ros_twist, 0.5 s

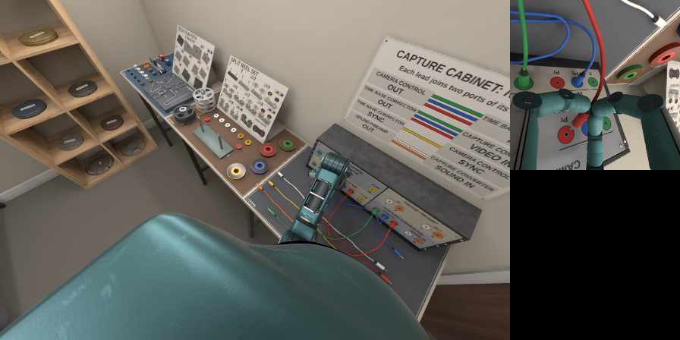R 565 135 980, 50 48 -72, 1 83 55, 4, tips 0 -15 137, 5 3 136, -10 5 135. Base. Camera 81 48 1614, 40 37 -84, 68 -73 0

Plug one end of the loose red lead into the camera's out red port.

twist: {linear: {x: 0.037, y: -0.003, z: 0.001}, angular: {x: -0.01, y: -0.02, z: -0.03}}
gripper: {position: 0.000}
thumb: {thumb_x: 0.000, thumb_y: 0.000, thumb_z: 0.000}
index: {index_x: 0.000, index_y: 0.000, index_z: 0.000}
middle: {middle_x: 0.000, middle_y: 0.000, middle_z: 0.000}
cmd_vel: {linear: {x: 0.000, y: 0.000}, angular: {z: 0.000}}
